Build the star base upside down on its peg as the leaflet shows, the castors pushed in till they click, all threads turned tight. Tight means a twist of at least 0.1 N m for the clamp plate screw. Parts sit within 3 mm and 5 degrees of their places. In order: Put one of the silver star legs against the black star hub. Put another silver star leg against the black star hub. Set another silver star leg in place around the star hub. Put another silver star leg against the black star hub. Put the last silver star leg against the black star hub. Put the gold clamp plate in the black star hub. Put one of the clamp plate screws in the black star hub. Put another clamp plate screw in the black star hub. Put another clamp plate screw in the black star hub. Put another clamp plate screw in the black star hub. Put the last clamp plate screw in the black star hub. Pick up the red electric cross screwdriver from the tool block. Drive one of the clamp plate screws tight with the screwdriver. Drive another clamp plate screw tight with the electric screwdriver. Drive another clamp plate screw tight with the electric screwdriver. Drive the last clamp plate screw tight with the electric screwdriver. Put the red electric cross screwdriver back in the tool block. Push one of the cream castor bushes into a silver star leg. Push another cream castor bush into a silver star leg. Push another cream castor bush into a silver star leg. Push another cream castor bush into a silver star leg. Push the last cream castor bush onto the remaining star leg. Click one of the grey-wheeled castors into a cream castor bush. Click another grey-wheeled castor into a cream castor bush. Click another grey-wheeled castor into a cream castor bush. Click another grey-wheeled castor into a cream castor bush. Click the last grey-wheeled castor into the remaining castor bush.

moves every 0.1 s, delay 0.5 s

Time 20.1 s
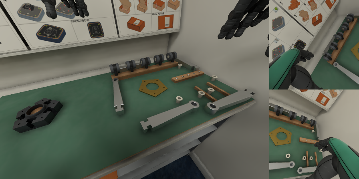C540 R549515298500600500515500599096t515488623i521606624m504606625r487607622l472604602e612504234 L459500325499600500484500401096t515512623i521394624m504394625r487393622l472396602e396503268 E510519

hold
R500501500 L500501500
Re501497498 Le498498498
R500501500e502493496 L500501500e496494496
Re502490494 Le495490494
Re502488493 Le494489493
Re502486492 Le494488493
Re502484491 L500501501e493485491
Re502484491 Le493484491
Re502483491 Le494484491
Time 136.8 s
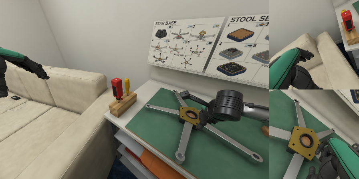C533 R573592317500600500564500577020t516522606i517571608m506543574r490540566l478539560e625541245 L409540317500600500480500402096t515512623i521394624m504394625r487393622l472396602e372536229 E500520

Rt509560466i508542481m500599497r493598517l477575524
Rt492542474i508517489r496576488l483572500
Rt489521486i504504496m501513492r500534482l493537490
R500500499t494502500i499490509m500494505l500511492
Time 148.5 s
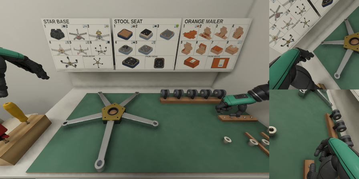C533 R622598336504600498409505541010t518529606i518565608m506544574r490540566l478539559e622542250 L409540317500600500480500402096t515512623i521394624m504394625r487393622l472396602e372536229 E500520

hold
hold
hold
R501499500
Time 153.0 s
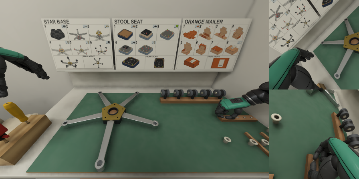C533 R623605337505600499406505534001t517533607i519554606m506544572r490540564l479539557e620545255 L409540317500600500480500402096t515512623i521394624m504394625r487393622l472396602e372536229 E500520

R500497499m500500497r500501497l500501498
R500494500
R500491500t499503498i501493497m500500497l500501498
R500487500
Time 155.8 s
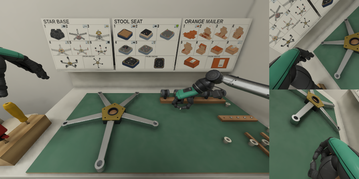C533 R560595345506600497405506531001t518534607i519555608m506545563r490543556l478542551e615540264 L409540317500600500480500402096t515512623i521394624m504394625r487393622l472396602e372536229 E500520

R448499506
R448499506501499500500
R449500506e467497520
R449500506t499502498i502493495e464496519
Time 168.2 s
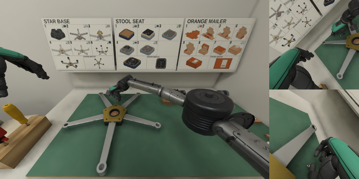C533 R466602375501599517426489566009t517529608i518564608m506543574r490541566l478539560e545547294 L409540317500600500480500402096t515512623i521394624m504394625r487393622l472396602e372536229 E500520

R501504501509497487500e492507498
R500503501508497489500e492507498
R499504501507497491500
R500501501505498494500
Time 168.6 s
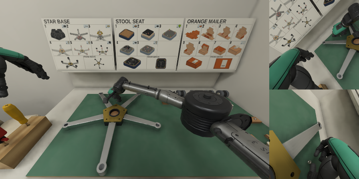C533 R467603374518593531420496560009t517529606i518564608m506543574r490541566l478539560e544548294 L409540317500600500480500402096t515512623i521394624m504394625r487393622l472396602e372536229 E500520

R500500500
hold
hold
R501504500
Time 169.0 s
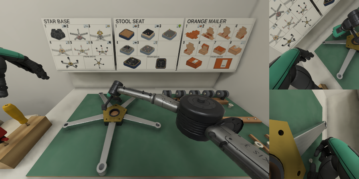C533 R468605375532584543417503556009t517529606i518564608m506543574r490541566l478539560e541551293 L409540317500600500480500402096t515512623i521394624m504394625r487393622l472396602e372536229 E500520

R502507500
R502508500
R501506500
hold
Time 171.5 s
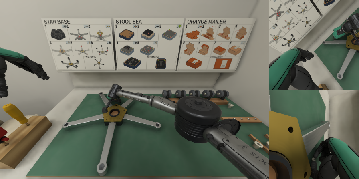C533 R468607376534582546417504555001t517535607i518559608m506543574r490541566l478539560e540553292 L409540317500600500480500402096t515512623i521394624m504394625r487393622l472396602e372536229 E500520

Rm500500497r500500497
Rm500500497l500500498
Rm500500497r499500497l500500498
Rm500500497r499500497l500500498
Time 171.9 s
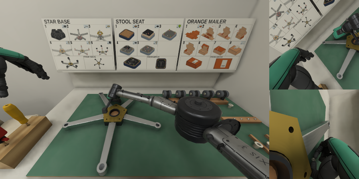C533 R468607375534582546417504555000t518535606i519557607m506543573r490541565l479539559e540553292 L409540317500600500480500402096t515512623i521394624m504394625r487393622l472396602e372536229 E500520

R501498500m500500497l500501498
R501495500
R501492500t500502500i500497500m500501498r500501499l500501498
R500490499t500501500i500499500m500501500r500502499l500501499
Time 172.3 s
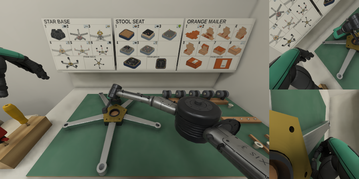C533 R468607375534582546417504555000t517536605i519556607m506543569r491541561l479539556e540553292 L409540317500600500480500402096t515512623i521394624m504394625r487393622l472396602e372536229 E500520

R500487499m500500501r500501500l501500500
R500484500m500500502r500500501l501500501
R501489500t500502499i500498499m500500502r500500502
R500496500l500500501
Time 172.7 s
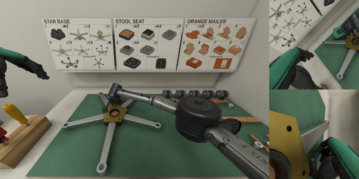C533 R468606375534582546417504555000t517536605i519556607m506543566r490540559l478540554e540552292 L409540317500600500480500402096t515512623i521394624m504394625r487393622l472396602e372536229 E500520

R500499500r500500501
Ri500498500m500500501
R501498499499500501500
R503492496496499503500
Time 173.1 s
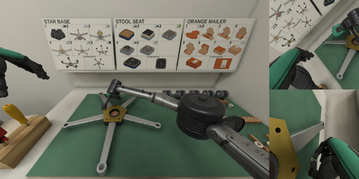C533 R468600375534582546417504555000t517535606i519556608m506544566r490541559l479541553e541550293 L409540317500600500480500402096t515512623i521394624m504394625r487393622l472396602e372536229 E500520

R505485492493499505500
R507486488489499508500
R509493486486498510500
R510498485485498511500
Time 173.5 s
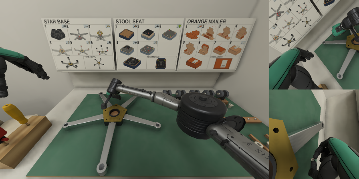C533 R468600375534582546417504555000t517535606i519556608m506544568r490541560l478540554e542549293 L409540317500600500480500402096t515512623i521394624m504394625r487393622l472396602e372536229 E500520

R510499484485498512500t500502500i500497499
R510500484484498512500m500500499r500500499
R510499484484498511500t500503501i500497500m500500507r500499506l500499505
R509500484484498511500t500503501
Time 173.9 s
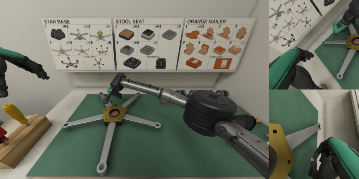C533 R470596371526590536415503553000t517536606i519555608m507544568r490541560l478540554e547548294 L409540317500600500480500402096t515512623i521394624m504394625r487393622l472396602e372536229 E500520

R509500484484498511500t500504501
R510501484484498511500t500504500
R508500488488499509500t501502498i501497498m500500499r500500499l501500500e511506498
Ri501496498m500500497r500500497l501500498
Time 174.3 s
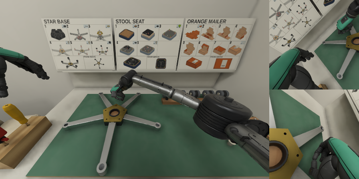C533 R474595364509598515414500550000t517538605i519552607m507544567r490541560l478540554e557551294 L409540317500600500480500402096t515512623i521394624m504394625r487393622l472396602e372536229 E500520

hold
Rt500502499m500500497r500500497l500500497
Rt500502500i500498500
Rt500497505i498507509
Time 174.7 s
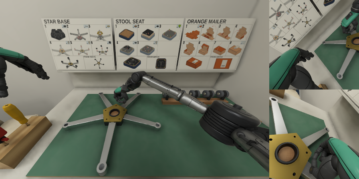C533 R477596356493599493412497548000t517541607i519553608m507544574r490540566l478539559e563556293 L409540317500600500480500402096t515512623i521394624m504394625r487393622l472396602e372536229 E500520

Rt499480517i496527518m500500501r500500501
Rt496461518i496542516m500500502r500500502l500500502
Rt498455511i497545506m500499503
Rt501469502i500529498m500500503r500500502l501499503
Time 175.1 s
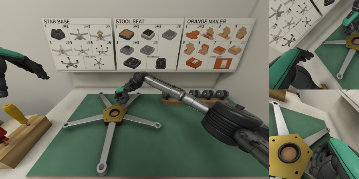C533 R478595355491599490412497548000t518540606i520551608m507544571r490540563l479540557e565557292 L409540317500600500480500402096t515512623i521394624m504394625r487393622l472396602e372536229 E500520

Rt500484498r500500502l500500502
Rt500493499i501505499
Rt499496499i500502500l500500501
Rt500507501i500490502
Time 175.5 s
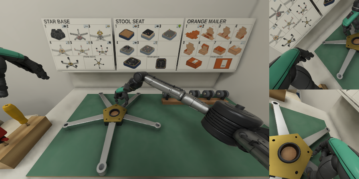C533 R478595355491599490412497548036t515513625i515584627m507544572r490540563l478539557e565557292 L409540317500600500480500402096t515512623i521394624m504394625r487393622l472396602e372536229 E500520

R499499500501499500500t500512501i500487502
R498499500501498500500t500513501i500489501
R498499501501497500500t500511500i500490500
R497499501501496500500t500511500i500489500
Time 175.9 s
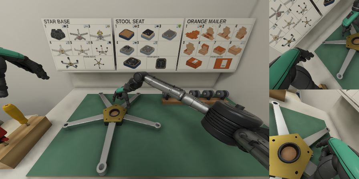C533 R478596355491599490412497548071t515489623i515606624m507544574r490540566l478539559e565557292 L409540317500600500480500402096t515512623i521394624m504394625r487393622l472396602e372536229 E500520

R496499501502496500500t500512500i500488500
R496499502502496500500t500512500i500489500
R497499502502495500500t500510500i500488500
R496499502502495499500t500509500i500488500
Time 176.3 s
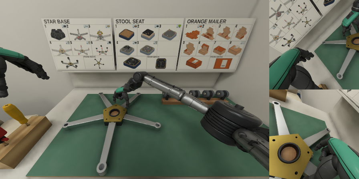C533 R477595355491599491411496546052t515501625i515593625m507544574r490540566l479539560e564556292 L409540317500600500480500402096t515512623i521394624m504394625r487393622l472396602e372536229 E500520

R496499502503495499500t500509500i500488500
R496499502503495500500t500509500i500488500
R496499501502495500500t500510500i500494500
R496499501502495500500t500504500
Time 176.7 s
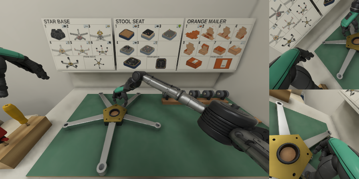C533 R476595356492599493409496541032t515515625i515579626m507544574r490540566l479539560e562556293 L409540317500600500480500402096t515512623i521394624m504394625r487393622l472396602e372536229 E500520

R496499502502495500500t500505498i501494498m500500499r500500499l500500499
R496499502502495499500t500502500i500498500m499500500r500500501l501500500
R496499502502495499500t500502500i500498500r500500501
R497499502503495500500t500505499i500496499m500500498r500500499l500500499
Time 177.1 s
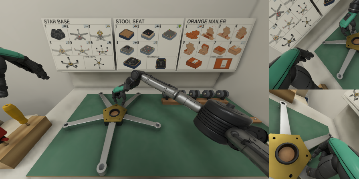C533 R474595357493600496406495533014t515525625i515564626m507544574r490540566l479539560e559556293 L409540317500600500480500402096t515512623i521394624m504394625r487393622l472396602e372536229 E500520

R496499502502495500500t500501500i500501500m500500501r499500500l500501500
R496499502502495500500t500502500i500498500m501500500r500500499l500501500
R496499501502495499500t500505499i501496499m500500499r500500498l500500499
R497500501502496499500t500501500i500499500m499500500r501500500l500499500
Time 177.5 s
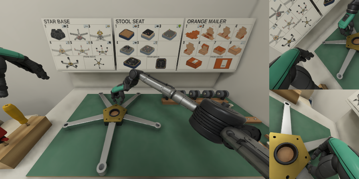C533 R472595358494600498403495526006t516531624i516560625m506544574r490540566l479539559e555555293 L409540317500600500480500402096t515512623i521394624m504394625r487393622l472396602e372536229 E500520

R498499501502497500500t499499500i499503500m500500501r500500501
R498499501502497500500i499505501l500500501
R498500501501497500500
R498501501501498500500
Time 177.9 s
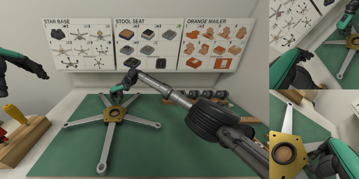C533 R470595359494600501402494518003t516533624i516559625m507544574r490540566l479540559e551555293 L409540317500600500480500402096t515512623i521394624m504394625r487393622l472396602e372536229 E500520

R499505501
R500509500
R501512499
R501511500
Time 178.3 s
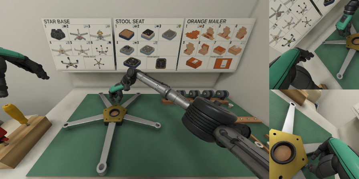C533 R469594360495600503401494513004t515533624i516560625m507544575r490540566l478539559e549554293 L409540317500600500480500402096t515512623i521394624m504394625r487393622l472396602e372536229 E500520

R500506500
hold
hold
hold
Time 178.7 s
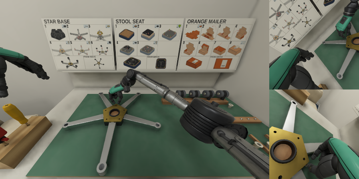C533 R469597360495600504401494512004t515533624i516560625m507544575r490540566l478539560e548555293 L409540317500600500480500402096t515512623i521394624m504394625r487393622l472396602e372536229 E500520

R500503500
R500506500
R500507500
R500506500
R500503500
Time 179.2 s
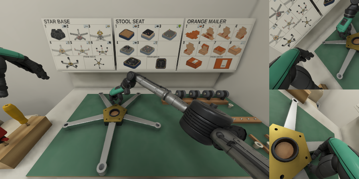C533 R469600360495600504401494512004t515533624i516560625m507544575r490540566l478539560e547556293 L409540317500600500480500402096t515512623i521394624m504394625r487393622l472396602e372536229 E500520

hold
hold
Rt500504500i500496500
hold
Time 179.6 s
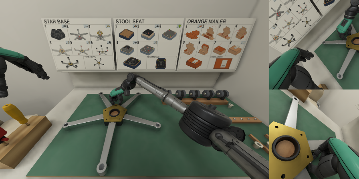C533 R469602360495600504401494512004t515533624i516560625m507544575r490540566l478539560e547557293 L409540317500600500480500402096t515512623i521394624m504394625r487393622l472396602e372536229 E500520

Ri500496500
Rt500503500i500495500
Rt500503500
Rt500503500i501495500
Rt500501500i500498499
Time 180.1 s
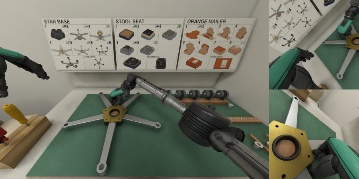C533 R469603360495600504401494512002t515534624i516559625m507544575r490540566l478539560e547557292 L409540317500600500480500402096t515512623i521394624m504394625r487393622l472396602e372536229 E500520

Rt501504499i501495498m500500498r500500498l501500498
R500500500i501496498m500500497r500500497
Rt501505499i501495499l501500497
Rm500500497r500500497
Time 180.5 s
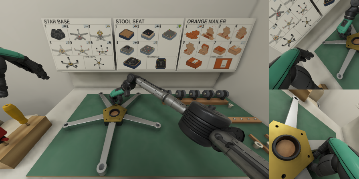C533 R469603360495600504401494512000t515537624i516555626m507544575r490540566l478539560e547557292 L409540317500600500480500402096t515512623i521394624m504394625r487393622l472396602e372536229 E500520

Rm500500497r500501498l500501498
Rm500500497r500501498
hold
R500498501t501505498r500501499l500500499
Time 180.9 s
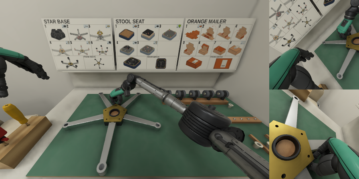C533 R469603360495600504401494512000t515538624i517553625m507544572r490540564l479539558e547557292 L409540317500600500480500402096t515512623i521394624m504394625r487393622l472396602e372536229 E500520

R500496502m500500499r500501499
R500492502t501506498
R500488503m500500499r500500499e498487502
R500485503i501495498l500500499e497484504
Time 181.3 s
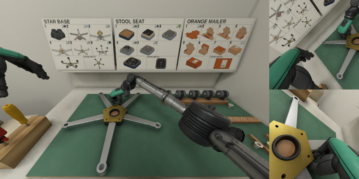C533 R469603360495600504401494512000t515538625i517553626m507544569r490541562l479540556e547557292 L409540317500600500480500402096t515512623i521394624m504394625r487393622l472396602e372536229 E500520

R500484504m500500499e497483502
R500485503e496486503
R500484504r499500499e496485501
R500488502m500500499e496489501
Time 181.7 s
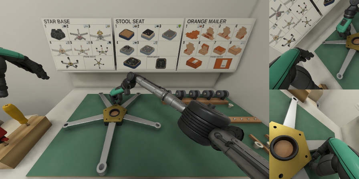C533 R469600361495600504401494512000t515538624i517553626m507544568r490542561l479540555e546556293 L409540317500600500480500402096t515512623i521394624m504394625r487393622l472396602e372536229 E500520

R500493501e498494500
Rl501501499e500499501
hold
hold
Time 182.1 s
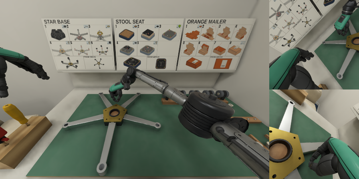C533 R469594363495600504401495512000t515539624i517553626m507544567r490541560l478540554e545549294 L409540317500600500480500402096t515512623i521394624m504394625r487393622l472396602e372536229 E500520

R507499500503503497500
R515499499506507494500
R520499497508510493500
R521500497509512492500t502506498i501494498r500501499
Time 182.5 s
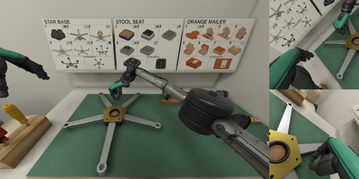C533 R469592363495600504401494512000t515539624i517553626m507544566r490541559l478540553e544546294 L409540317500600500480500402096t515512623i521394624m504394625r487393622l472396602e372536229 E500520

R522500497509512491500t502507498m500500499
R522500497509511491500i500493498l500500499
R522500498509512491500r500500499
R522500498510512491500e515481497
